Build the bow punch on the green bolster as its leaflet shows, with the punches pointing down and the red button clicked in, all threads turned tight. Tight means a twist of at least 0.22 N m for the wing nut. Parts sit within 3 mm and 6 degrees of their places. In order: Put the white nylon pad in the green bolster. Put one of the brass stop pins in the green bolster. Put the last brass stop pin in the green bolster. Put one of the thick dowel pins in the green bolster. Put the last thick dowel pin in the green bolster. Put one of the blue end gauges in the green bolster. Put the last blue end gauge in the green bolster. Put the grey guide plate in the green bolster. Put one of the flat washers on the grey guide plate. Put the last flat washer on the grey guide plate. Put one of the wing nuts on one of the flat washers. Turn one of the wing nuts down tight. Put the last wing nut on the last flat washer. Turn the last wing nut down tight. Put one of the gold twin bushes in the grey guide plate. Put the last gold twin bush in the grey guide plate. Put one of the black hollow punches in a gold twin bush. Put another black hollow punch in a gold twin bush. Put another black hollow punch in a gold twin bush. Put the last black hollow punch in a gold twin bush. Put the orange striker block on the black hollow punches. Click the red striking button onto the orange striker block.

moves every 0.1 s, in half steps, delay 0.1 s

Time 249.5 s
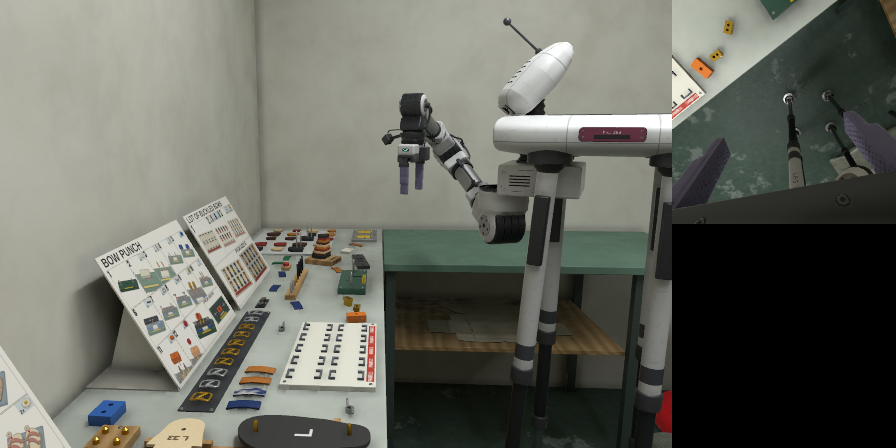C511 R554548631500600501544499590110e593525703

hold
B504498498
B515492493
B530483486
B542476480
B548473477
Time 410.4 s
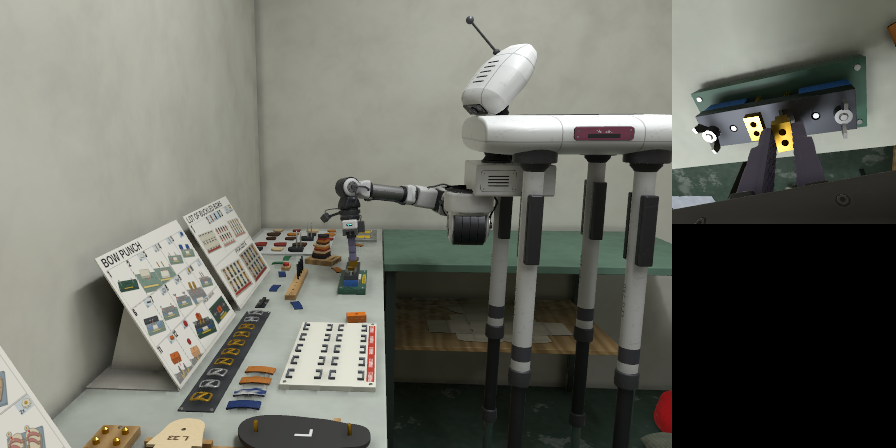C511 R514609679507599487507512599017e594567715

R498508504
R495504504
R495502506
R495502506
hold
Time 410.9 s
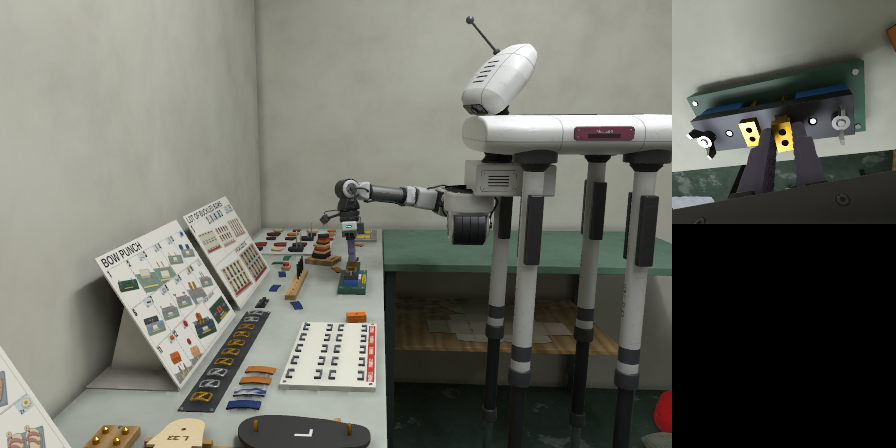C511 R514611680508599487507512599017e594568715

R498504504504500502500
R499506502506500505500
R500508500510500507500
R501508498514500507500
R501510498516500508500
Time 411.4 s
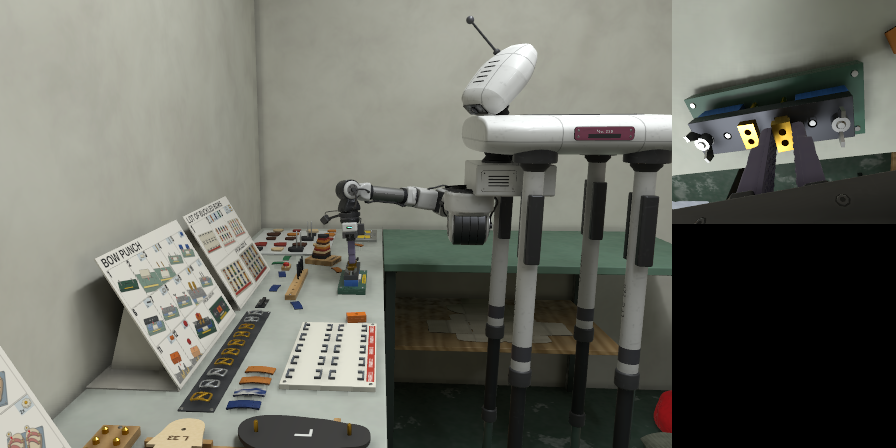C511 R514612680505599491507509599017e595568715

R501510498516500508500
R501508498511500506500
R501508498505500503500
R500506500
hold
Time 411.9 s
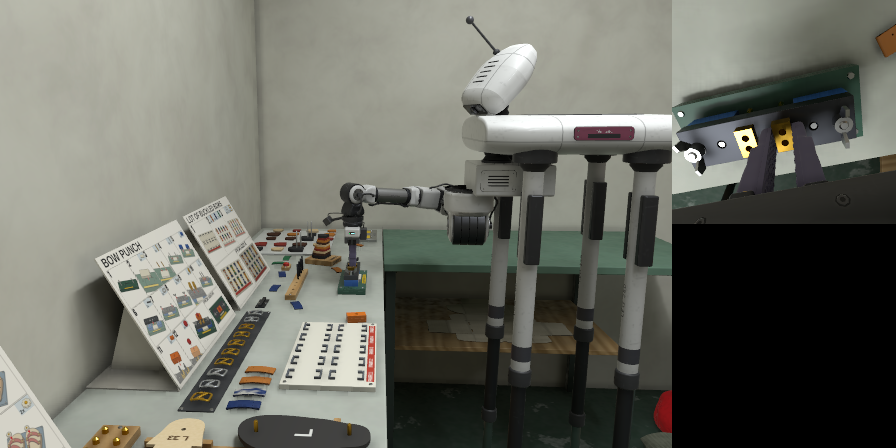C511 R514614679500600501507499600017e596567715

R500502500
hold
hold
R500502500500500500510
R500502500500500500507
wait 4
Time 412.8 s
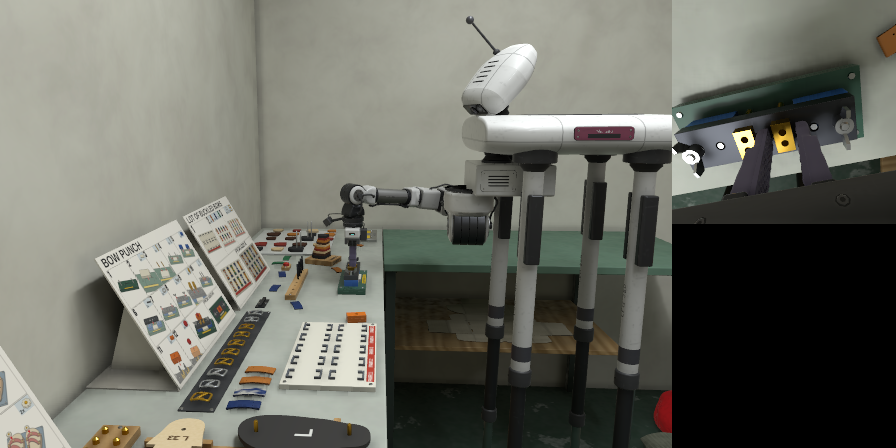C511 R514614680500600501507499600024e596567715

R501492498
R500480500
R482468500
R449464498
R414470496
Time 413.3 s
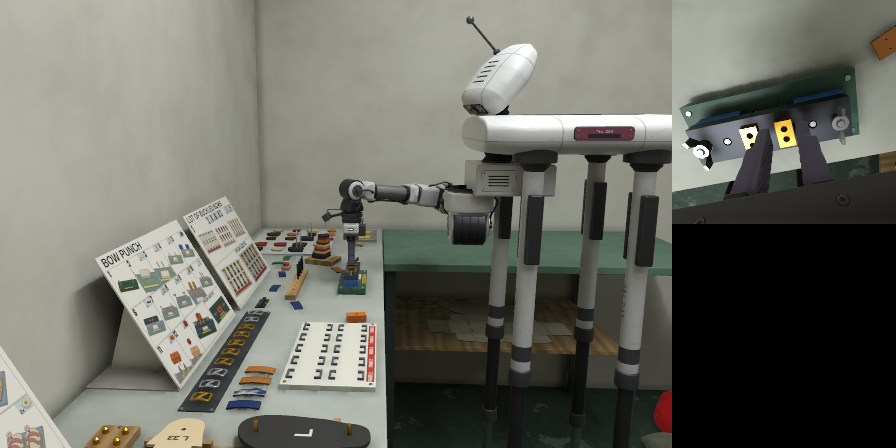C511 R510609679500600501507499600024e591564715

R387484495
R377492497
R377496497
R389496496
R407498497
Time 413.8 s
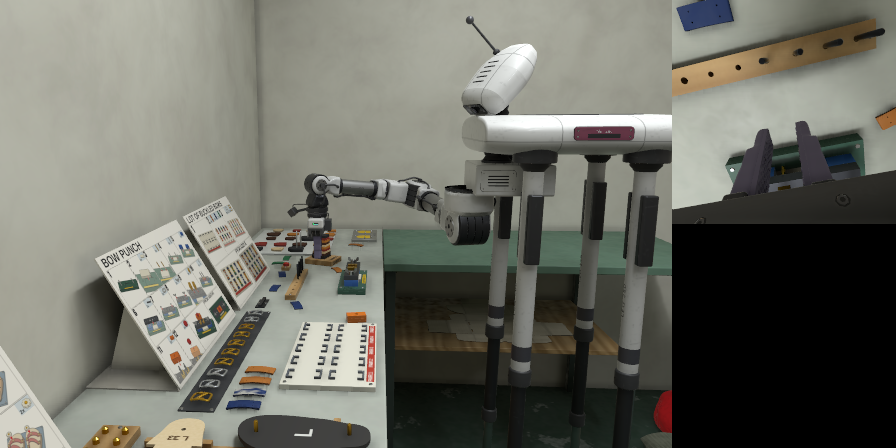C511 R483606678500600500507500600024e569561711

R431498498
R455500499
R475500500
hold
hold
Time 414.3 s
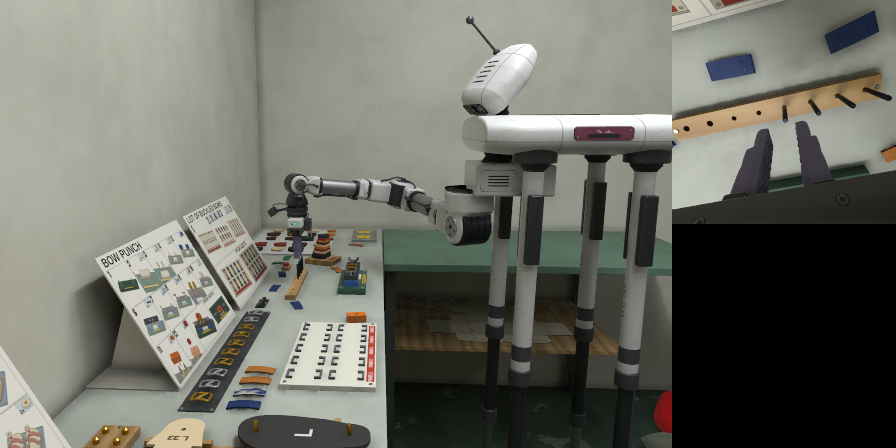C511 R470606677500600500507500600024e554560706

hold
R500510500501500498500
R499520502
R501536503500502496500
R501542503500502496500
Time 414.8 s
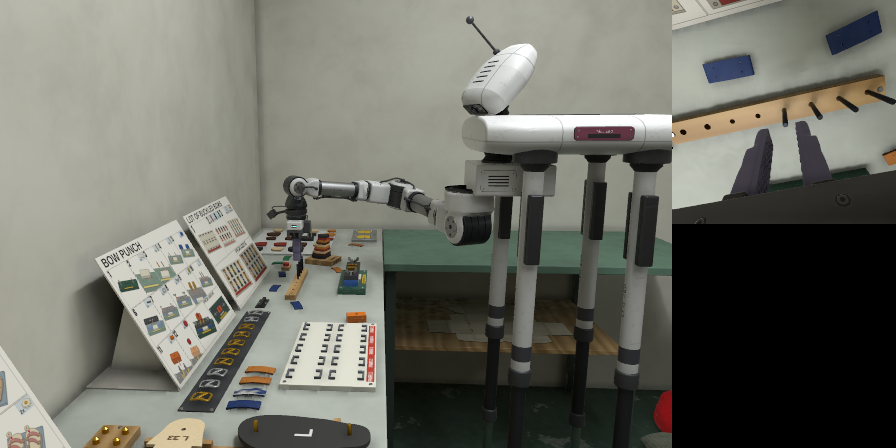C511 R470608678501600501507499600024e554561706

R499538502
R499524502
R500512500
hold
hold
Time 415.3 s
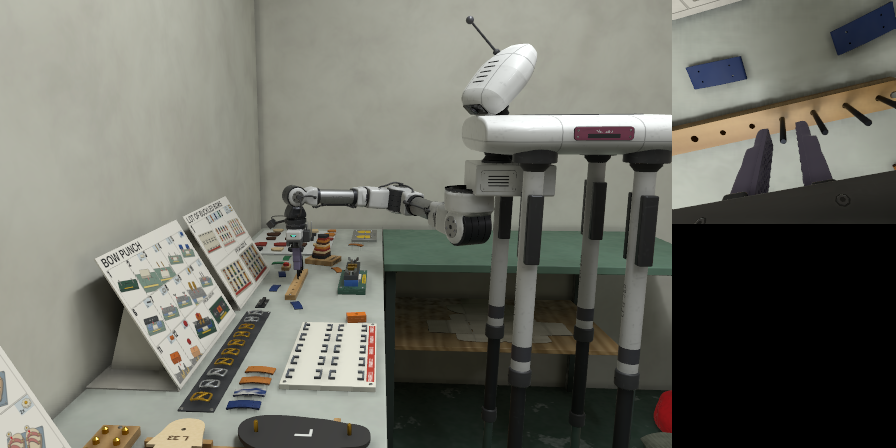C511 R470615678503600501507499600024e553564706

R500498500498500499476
hold
R500500500
hold
hold
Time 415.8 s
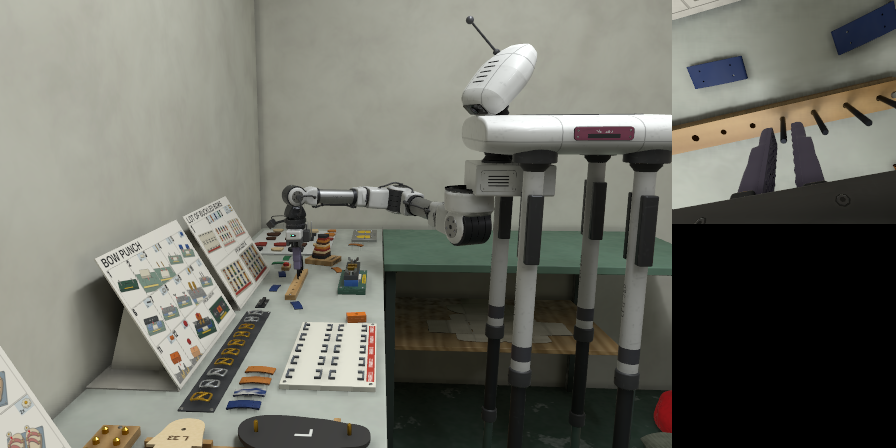C511 R470615678503600500507500600006e553564706

hold
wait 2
R500486500
R502468501
R504438500502500501500
R514420498
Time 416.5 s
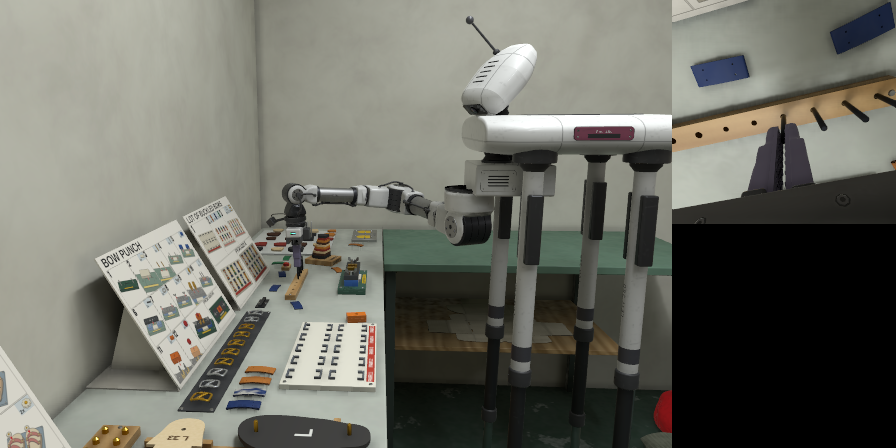C511 R470612678503600500507500600005e553563706

R550424490
R589444485499500502500
R614464480501498503500
R621478480499498502500
R619486479499500502500e607480520
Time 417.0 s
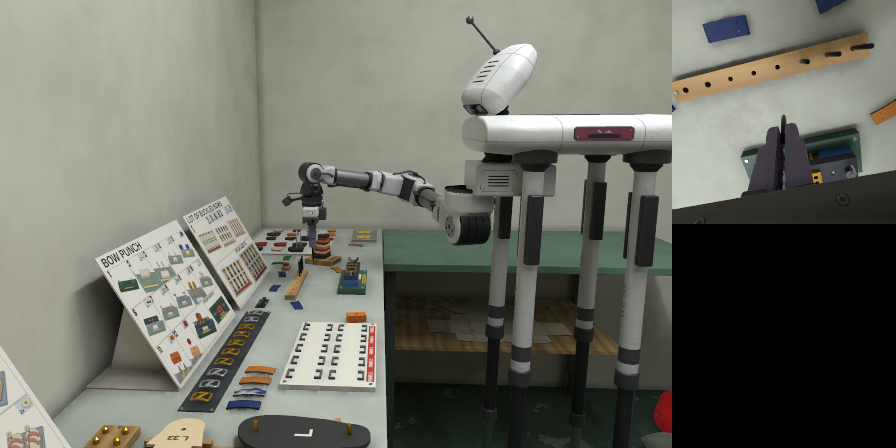C511 R485596675501600501507499600005e566555710

R614490480e610464510
R592502483e588478505
R567516488e561502505
R535524493
R513522498
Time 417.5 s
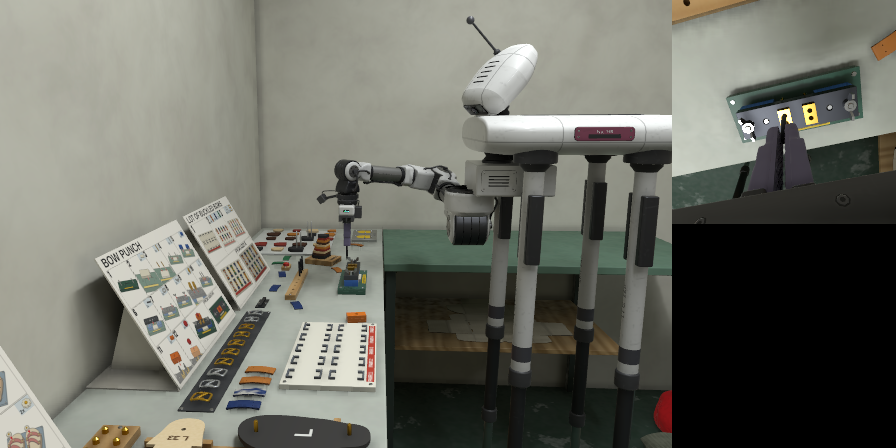C511 R512596671499600501507499600005e591552713

R501516498
hold
hold
hold
hold
R499502502
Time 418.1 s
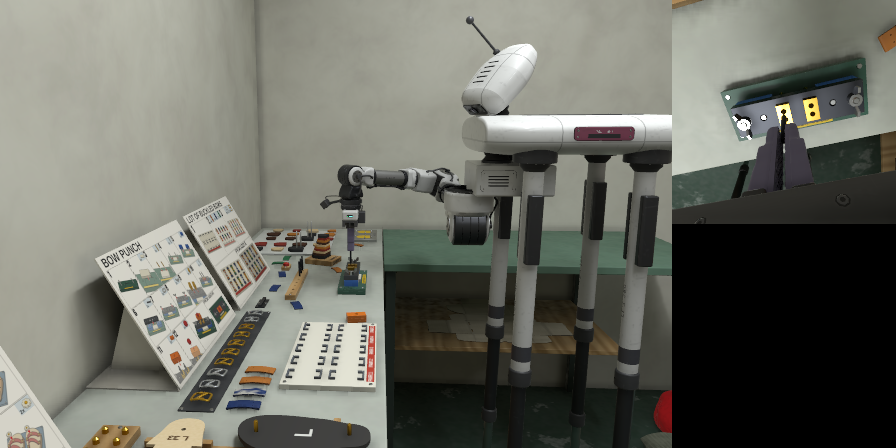C511 R512599671500600501507499600005e591553713

R497504501
R498508499
R500510500
R500512500
R500510500
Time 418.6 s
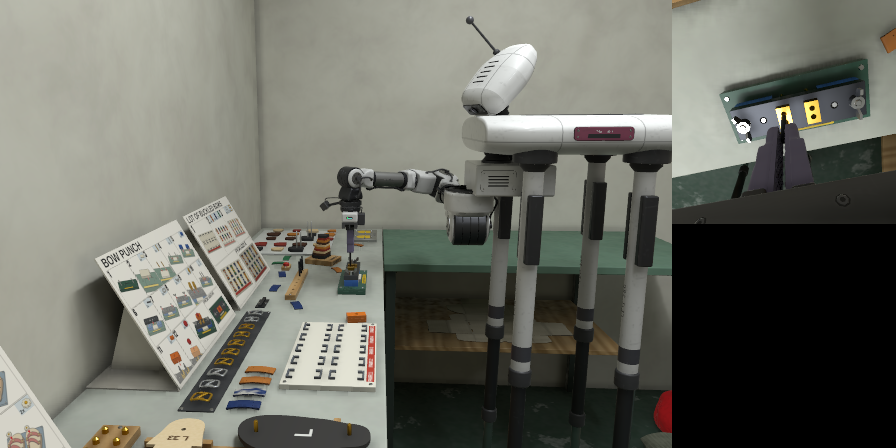C511 R512600671500600501507499600005e590553714

R500510500
R500512500
R500512500
R500510500
R500510500
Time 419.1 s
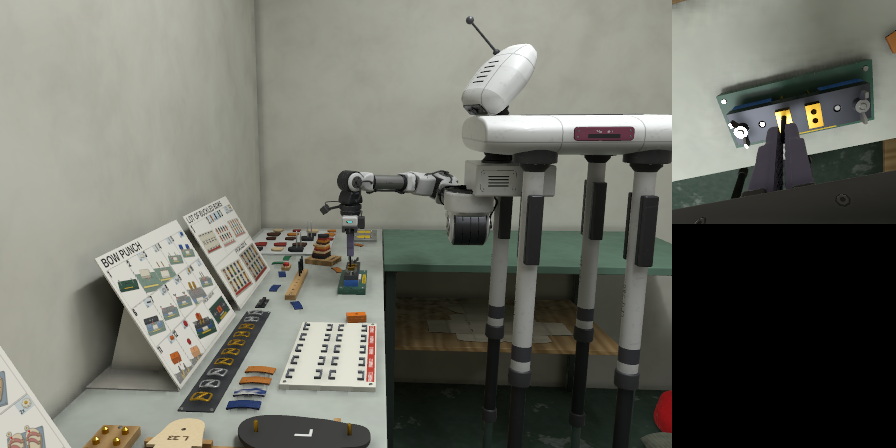C511 R512604671500600501507499600005e590555714

R500510500
R500512500
R500512500
R500512500
R500510500
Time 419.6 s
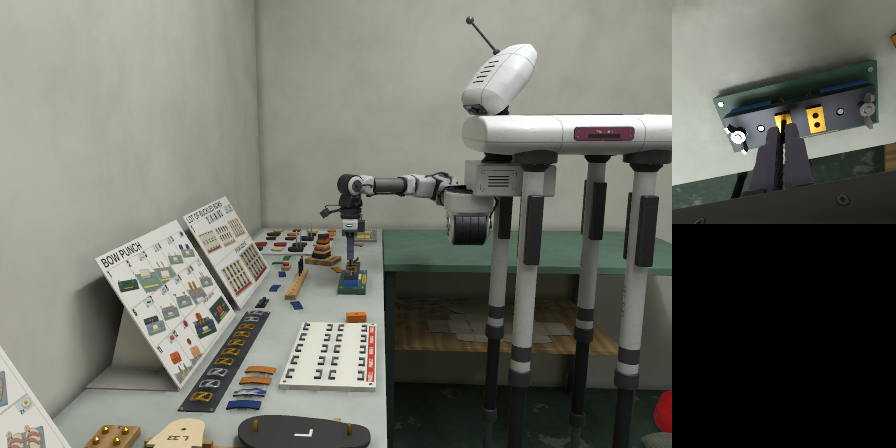C511 R512607671500600501507499600005e591556714

R500510500
R500510500
R500510500
R500508500
hold
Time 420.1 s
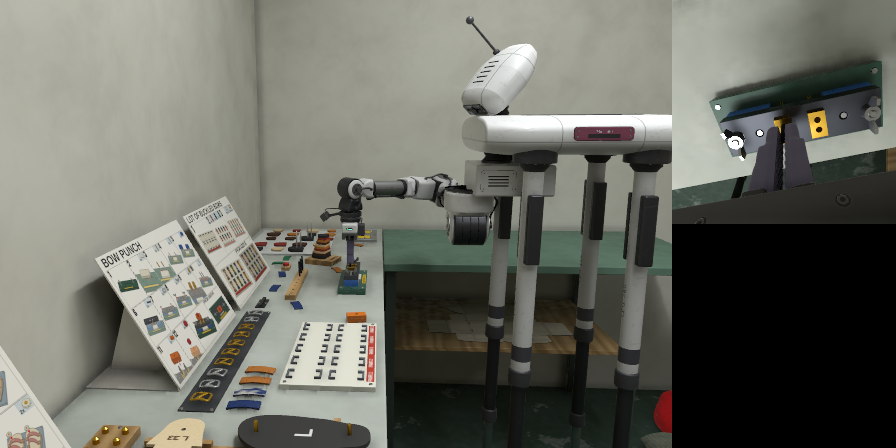C511 R512609671500600501507499600005e591558714

hold
hold
R500500500499500502510
R500500500499500502509
hold
hold
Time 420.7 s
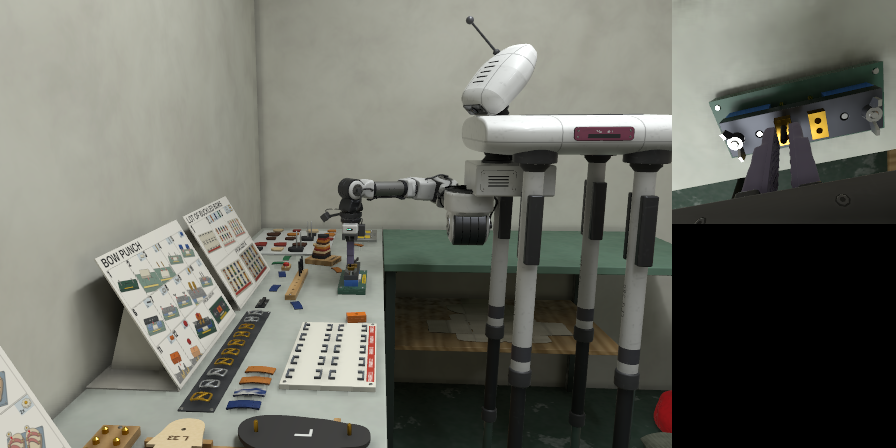C511 R512609671499600501507499600015e591558714

R500494500
R500480500
R486466506501500498508
R460458515
R429464528499500497500
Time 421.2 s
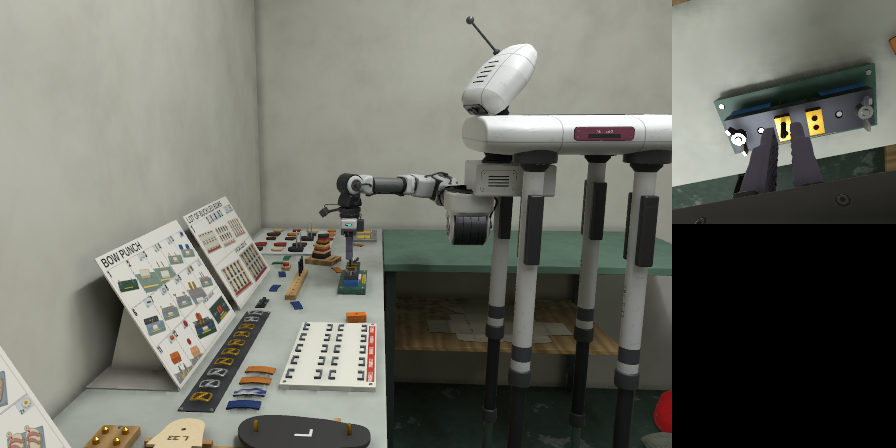C511 R508603672500600501507499600014e588555714

R404482538499500497500
R389496544500498496500
R384500546
R389510544501500498500
R397528541
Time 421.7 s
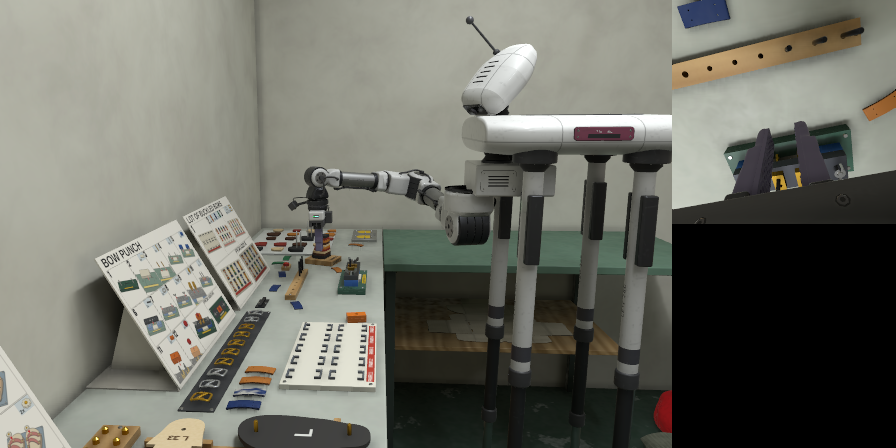C511 R482601682503600500506500600022e565554709

R423550530
R459564517502500501500
R487560507
R497542501
R500524500500500500478
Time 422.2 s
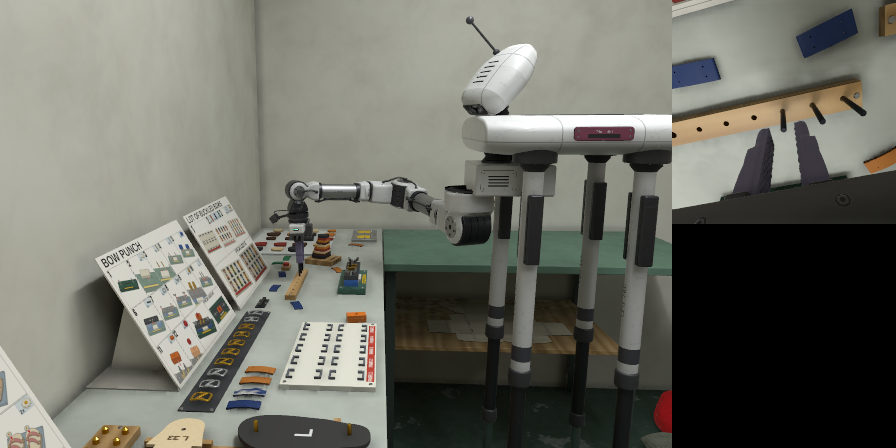C511 R471613687504600500507500600022e557560707

R500510500
hold
hold
hold
hold
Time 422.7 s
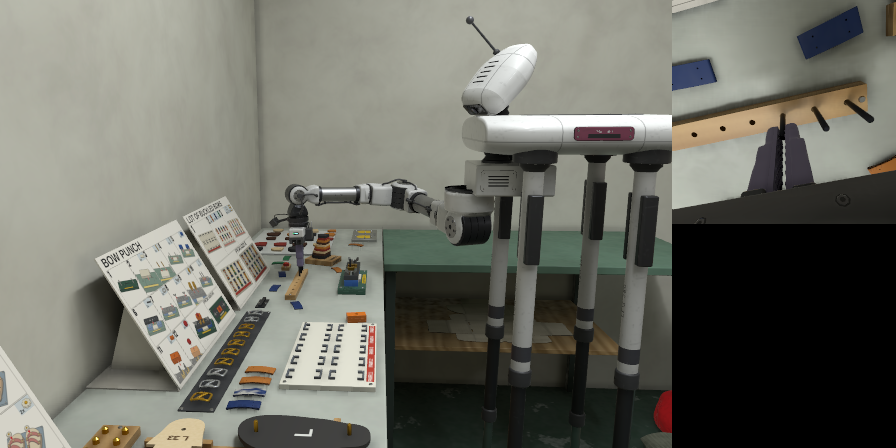C511 R471615687504600500507500600005e557561707

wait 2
R500486500
R500466500
R500432500
R507406499
R536402496
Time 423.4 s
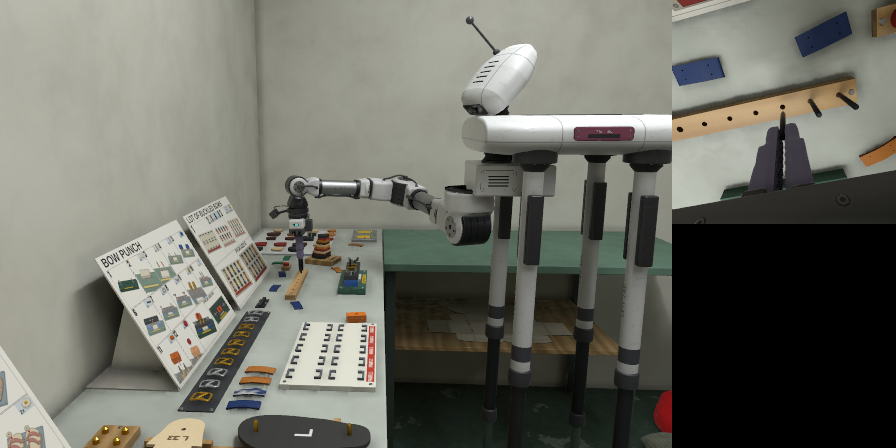C511 R471606686504600500507500600005e557558707

R573420495
R605454494
R624482492
R633500491
R632502485
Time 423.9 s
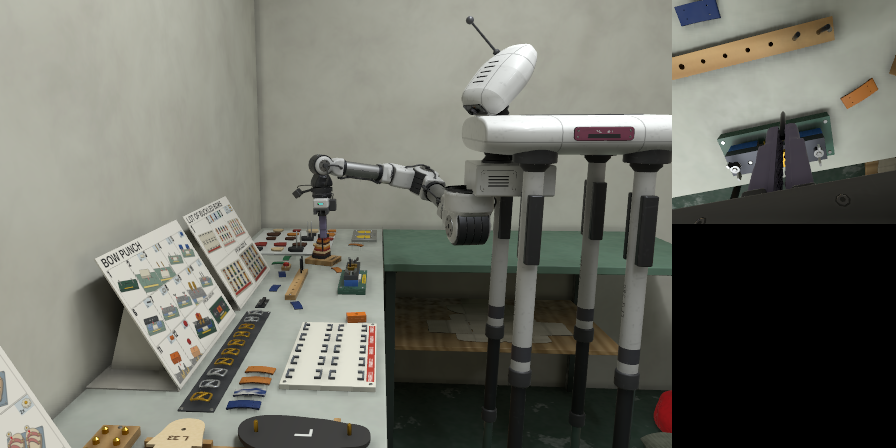C511 R494592685503600501507499600005e574550711

R614502462500500500500e602502508
R590504441501500503500e574496500
R550518434500500504500
R519532442498500504500
R503536463
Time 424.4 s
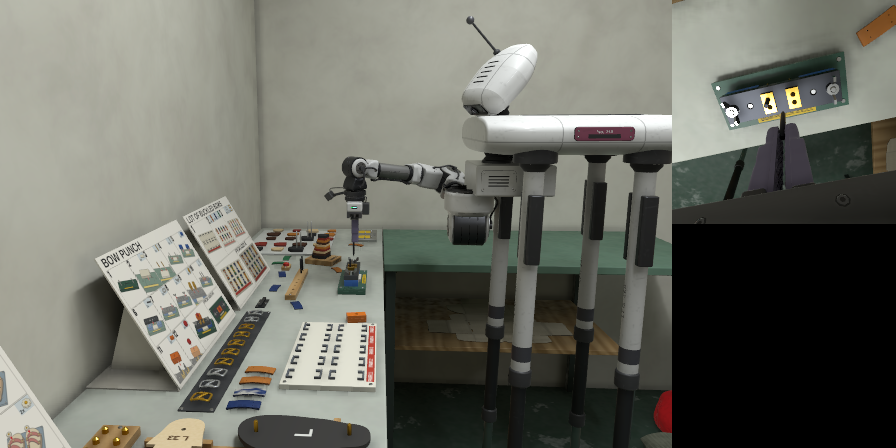C511 R516595672500600501507499600005e595551713

R499530484
R499516497
hold
R500500500
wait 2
R500502500
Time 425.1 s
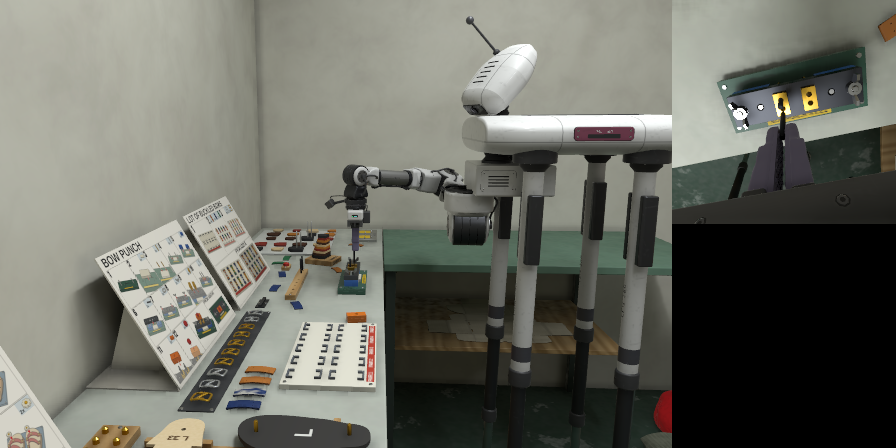C511 R516599671500600501507499600005e594553713

R500504500
R500508500
R500510500
R500512500
R500512500
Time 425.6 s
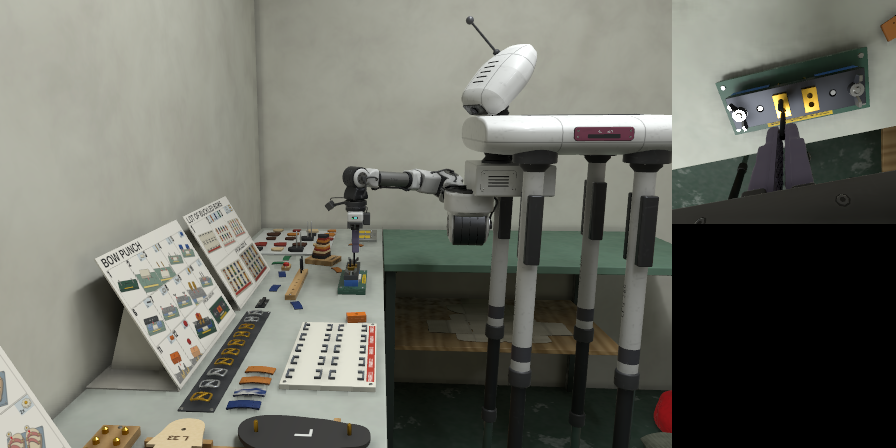C511 R516600671500600501507499600005e594553714

R500510500
R499510502
R499510502
R500512500
R501512498
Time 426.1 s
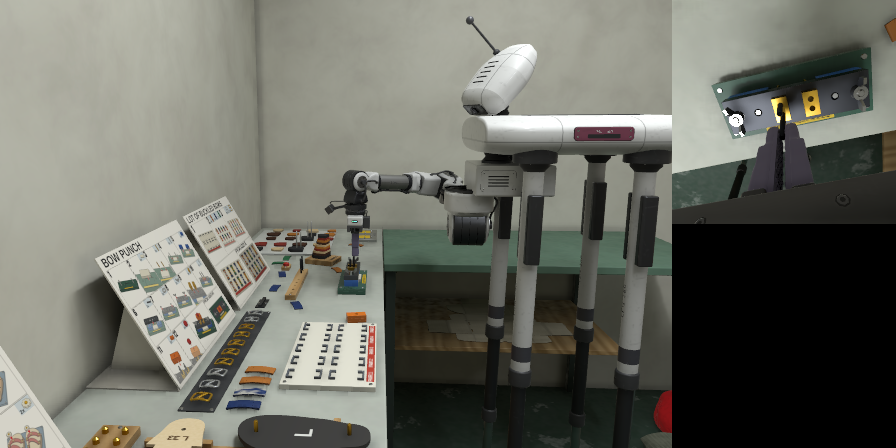C511 R516603671500600501507499600005e594555714

R500512500
R500510500
R500510500
R500510500
R500512500
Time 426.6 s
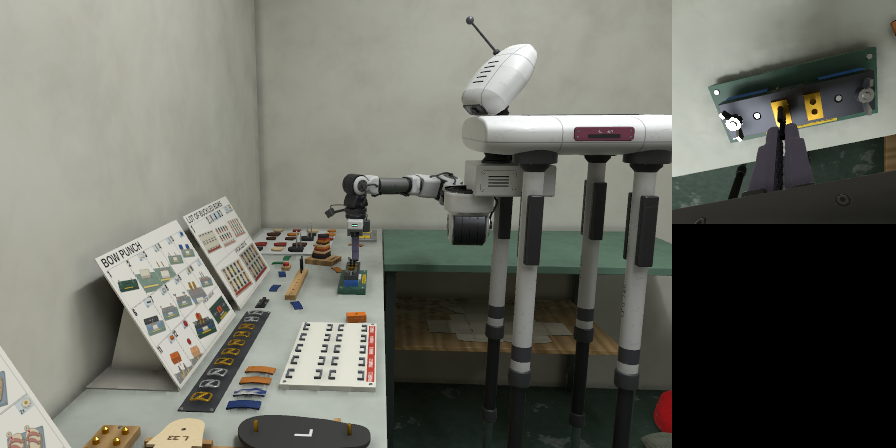C511 R516606671500600501507499600005e594556714

R500512500
R500510500
R500510500
R500510500
hold
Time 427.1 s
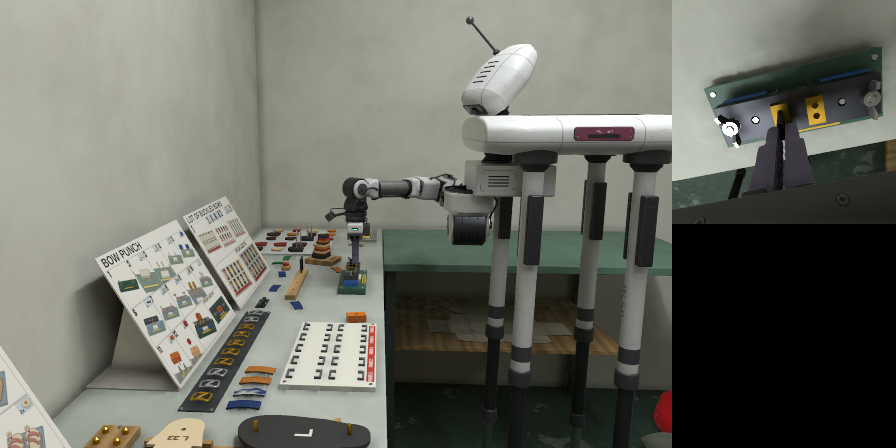C511 R516609671500600501507499600005e594558714

R500502500
hold
hold
R500502500500500500510
R500502500500500500509
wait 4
R500492500500502500500
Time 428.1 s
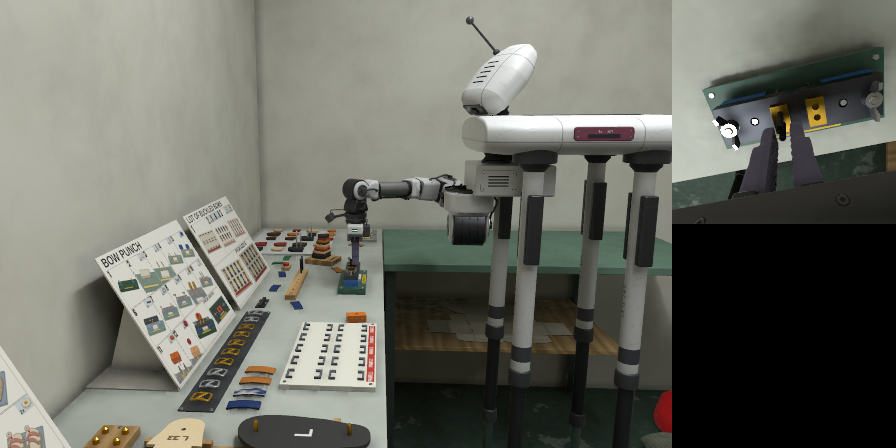C511 R516610671500600501507499600014e594558714

R500478500500504500500
R496468503500522500508
R490466506500550500500
R480474512500576500500
R466486518500590500500
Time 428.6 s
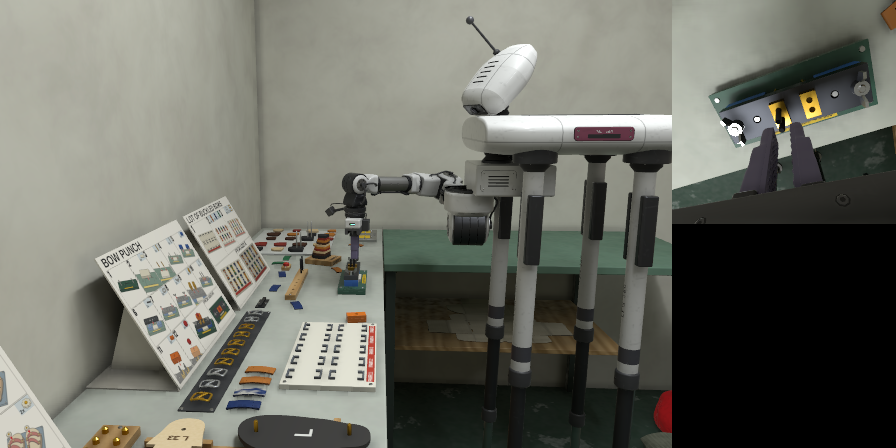C511 R515604671500600501523499597016e594554714

R454498523499596502500
R449504528499596502500e469468491
R449506530502596501500
R449504530502596501500
R446504530502596501500
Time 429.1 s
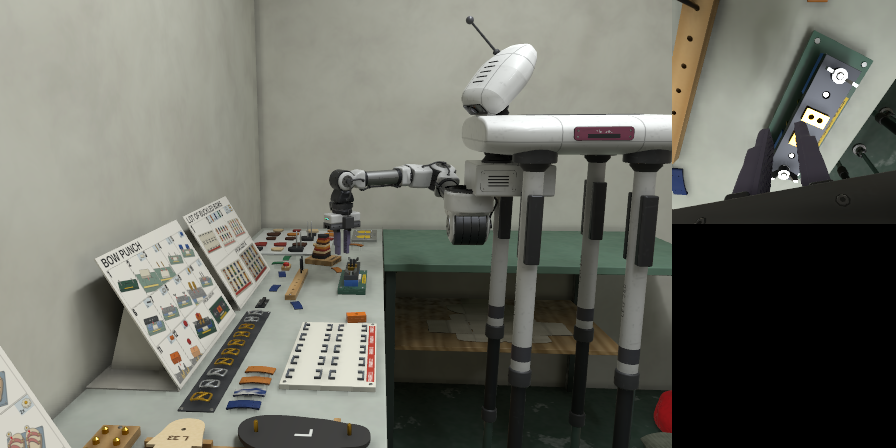C511 R503603678500600502592500540022e585544711

R448506531500596500500
R449506530502596501500
R449504530502596501500e457508496
R449504530502596501500e454516497
R449508530501596498500e455508492
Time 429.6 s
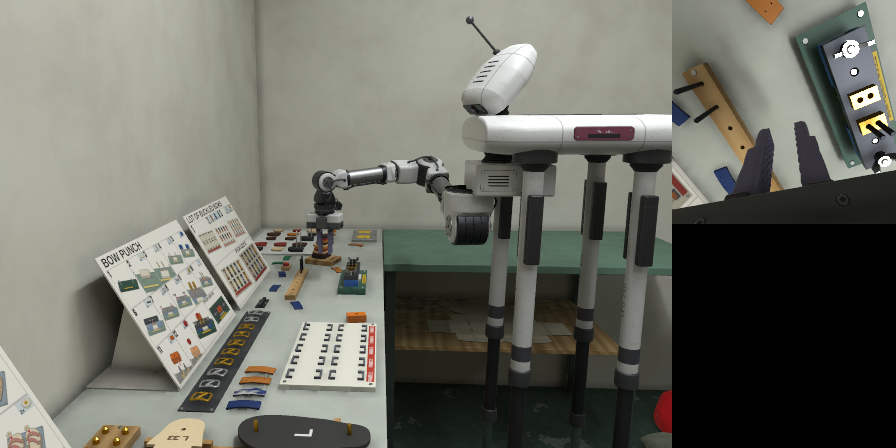C511 R490604685501600502594500465022e576542709

R449506530503596499500e453494487
R448504527503596499500
R450506526502596501500
R453510525500594500500
R461520523500578500500
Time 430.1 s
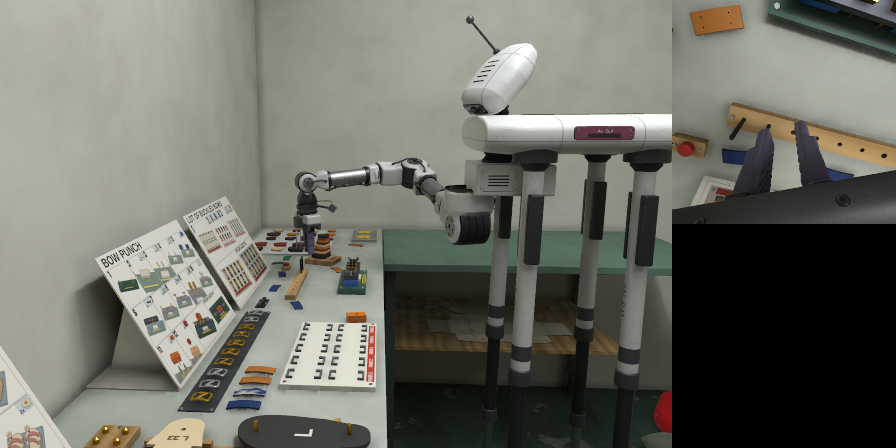C511 R477606692503600502535500406022e564543706

R471536517501552498500
R482544509502526501500
R492538503502510501500
R499524502500502500478
R502512501500500500500
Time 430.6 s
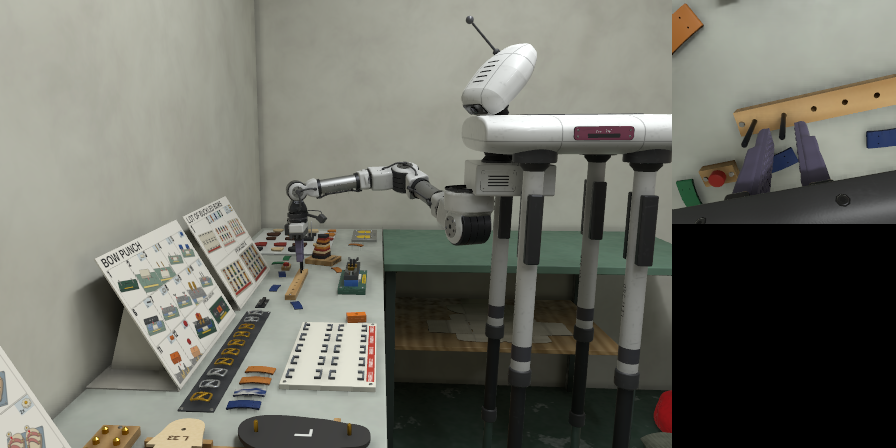C511 R470614695504600500493501400022e558546704

hold
R500500500
hold
hold
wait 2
R500486500
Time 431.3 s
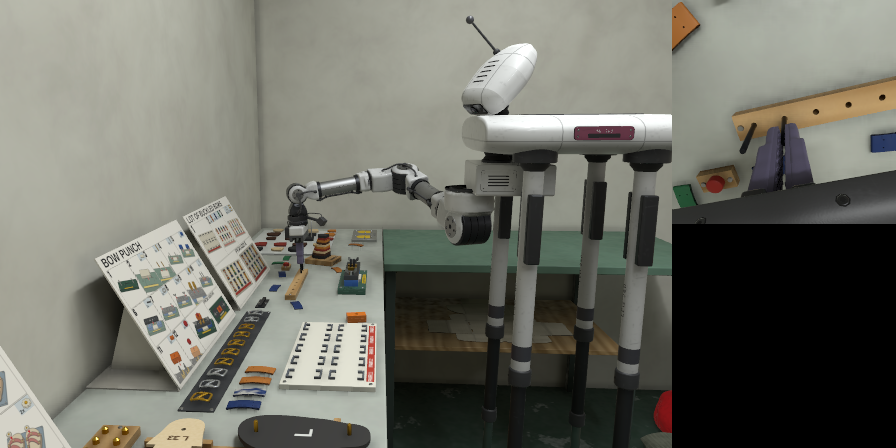C511 R471615695504600500493501400005e558547705

R500466500
R505436498
R517418493499500502500
R552424478e557476512
R588448465501500503500e586492525
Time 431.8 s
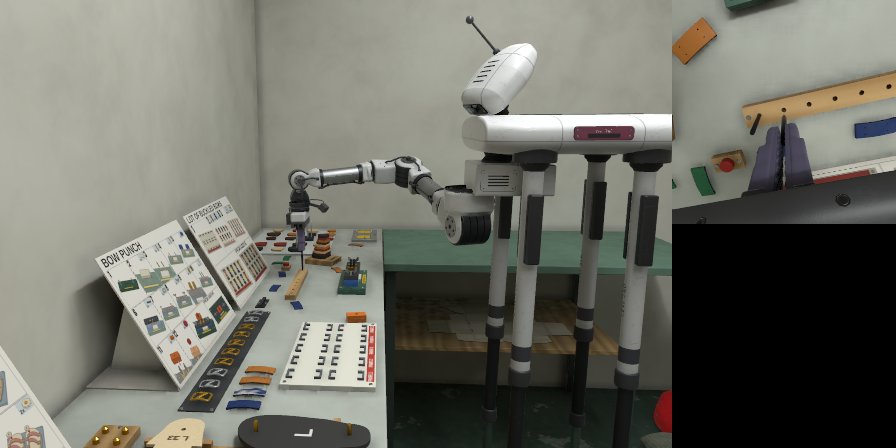C511 R473602694503600500493500400005e560541704

R613470457e602514533
R618480455499500502500e606510526
R616486454e605498514
R611490456e599490504
R591502464500500500500
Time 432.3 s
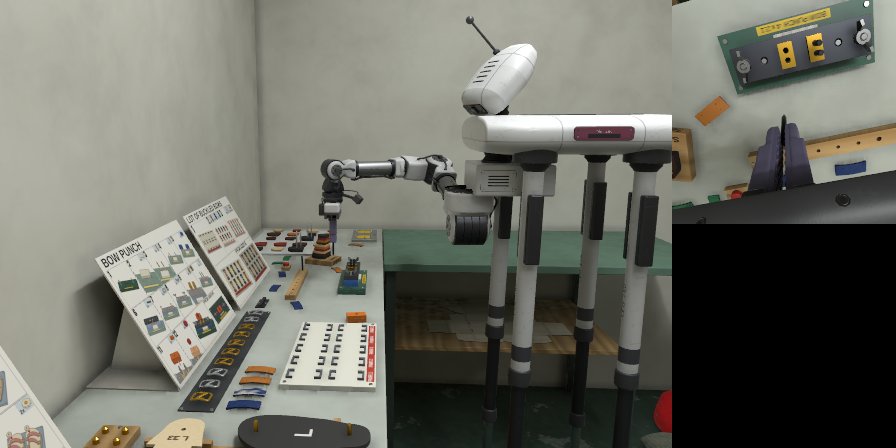C511 R504595683500600501493501400005e590540710

R566514473
R534524486498500499500
R512524495
R501516498
hold
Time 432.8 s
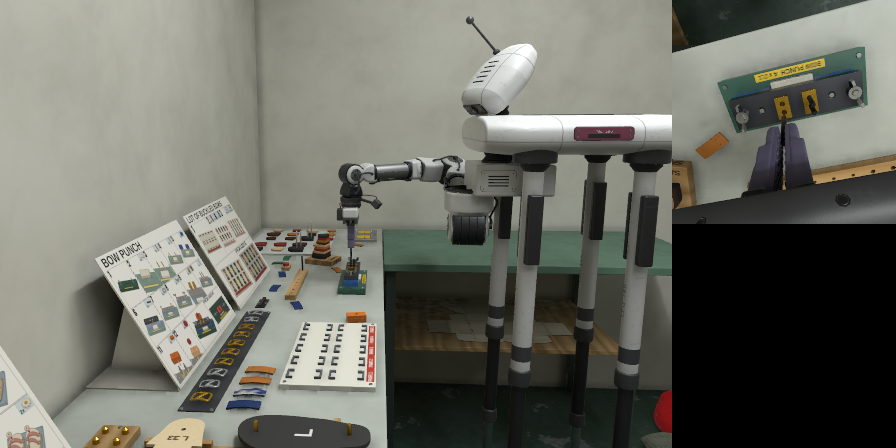C511 R513599679500600501493501400005e597542710

hold
hold
R502502501
R502504501
R501506503
R499508502
